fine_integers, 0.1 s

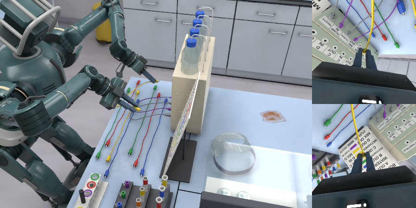R 463 -58 210, 73 16 -67, 18 90 41, 12. L 465 229 135, 69 7 -72, -46 81 -36, 12. Base. Camera 770 -1015 1048, -17 75 -64, 97 23 0
46277,-5843,21013,4203,23005,4069,1215,46455,22929,13531,-7544,22607,-2099,1213,0,0,0

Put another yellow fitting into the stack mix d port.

46350,-1245,21353,3591,22952,4740,43,46564,26196,13432,-6051,22822,-3213,0,1,0,0
